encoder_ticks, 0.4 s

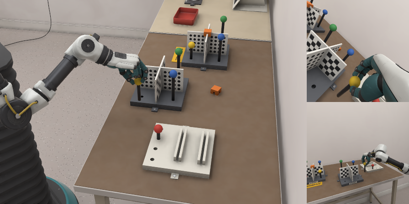R joints 2 20 116 -15 -72 40, 469 -391 154, 28 -19 -94, 78 -53 33, 20, tips 15 28 124, 24 63 125, 6 62 126, -10 36 61, -21 40 53. Torso joints 431. Base. Camera -172 -1318 901, 48 63 -60, 78 -62 -3
2071,2274,3366,1879,1224,2507,20,15,28,124,24,63,125,6,62,126,-10,36,61,-21,40,53,431,0,0,2048

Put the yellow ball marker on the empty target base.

2131,2178,3291,1928,1321,2339,5,16,47,118,22,54,122,6,53,122,-10,36,62,-21,40,53,431,0,0,2048
